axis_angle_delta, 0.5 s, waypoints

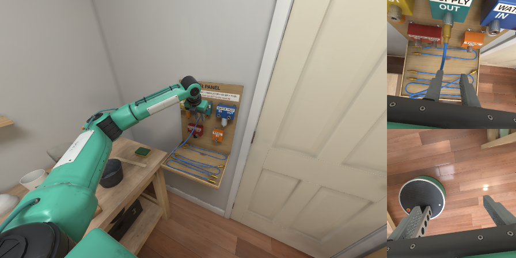R 370 -443 306, 0 0 -100, 0 -100 0, 110. L 729 284 349, 46 -3 -89, -6 -100 1, 30. Base. Head 26 32. Camera 136 39 671, 77 37 -53, 43 -90 0

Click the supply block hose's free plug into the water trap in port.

right position: 0.0 0.0 0.0
left position: -6.8 -8.4 -2.8; rotation: -0.02 -0.14 -0.99 12.2
base: 0.0 0.0 0.0
